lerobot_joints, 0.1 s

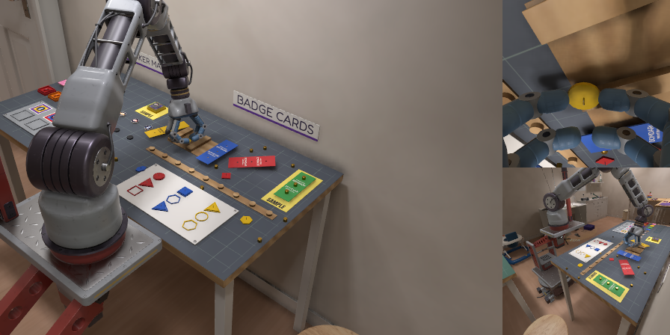R joints -26 55 86 -16 54 59, 802 204 829, -12 -32 -94, 93 -36 0, 24, tips 18 -21 131, 18 18 131, -18 12 129, -18 -13 128. Torso joints 448. Base. Camera -138 -694 1657, 67 46 -58, 59 -80 5
{"j1.pos": -26.5, "j2.pos": 55.4, "j3.pos": 86.3, "j4.pos": -16.3, "j5.pos": 54.3, "j6.pos": 58.7, "grip.pos": 19, "thumb_x.pos": 18.4, "thumb_y.pos": -21.4, "thumb_z.pos": 130.8, "index_x.pos": 18.4, "index_y.pos": 18.3, "index_z.pos": 130.8, "middle_x.pos": -18.4, "middle_y.pos": 12.4, "middle_z.pos": 128.6, "ring_x.pos": -18.4, "ring_y.pos": -12.8, "ring_z.pos": 128.5, "t1.pos": 448.2, "forward.pos": 0.0, "left.pos": 0.0, "turn_left.pos": 0.0}

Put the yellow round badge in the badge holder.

{"j1.pos": -24.2, "j2.pos": 51.1, "j3.pos": 94.0, "j4.pos": -14.6, "j5.pos": 52.1, "j6.pos": 64.3, "grip.pos": 7, "thumb_x.pos": 18.4, "thumb_y.pos": -18.1, "thumb_z.pos": 129.3, "index_x.pos": 18.4, "index_y.pos": 13.9, "index_z.pos": 129.6, "middle_x.pos": -18.4, "middle_y.pos": 13.2, "middle_z.pos": 129.4, "ring_x.pos": -18.4, "ring_y.pos": -13.8, "ring_z.pos": 128.9, "t1.pos": 448.2, "forward.pos": 0.0, "left.pos": 0.0, "turn_left.pos": 0.0}
